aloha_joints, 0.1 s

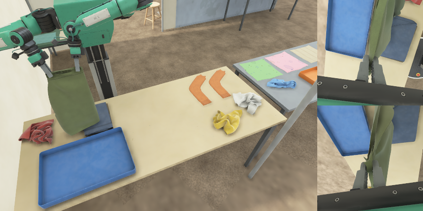R joints 80 68 -66 130 -90 85 -27, 480 -261 1271, 25 24 -94, -97 6 -24, 11. L joints 115 7 -103 108 95 -64 12, 478 -122 1269, 24 -20 -95, -97 -4 -23, 6. Torso joints 840. Base. Camera 1458 -4 1870, -66 23 -72, 35 94 -2
[2.003, 0.123, -1.800, 1.879, 1.654, -1.122, 0.206, 0.06, 1.393, 1.186, -1.150, 2.262, -1.565, 1.476, -0.468, 0.10, 0.840, 0.000, 0.000, 0.000]

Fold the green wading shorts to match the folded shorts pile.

[1.967, 0.127, -1.817, 1.888, 1.636, -1.105, 0.215, 0.06, 1.356, 1.185, -1.169, 2.263, -1.582, 1.459, -0.476, 0.06, 0.840, 0.000, 0.000, 0.000]
